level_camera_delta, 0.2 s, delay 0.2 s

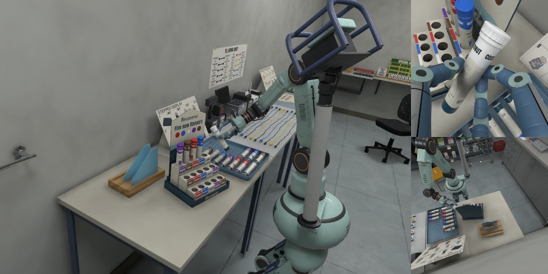R 139 621 1391, -77 57 -28, -10 32 94, 18, tips 0 -30 148, 7 7 147, -7 8 147. Base. Camera 853, 4 41 91, 99 -11 0

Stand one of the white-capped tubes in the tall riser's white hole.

R453496479514489556485t500527488i496483494m506482492 B500500500
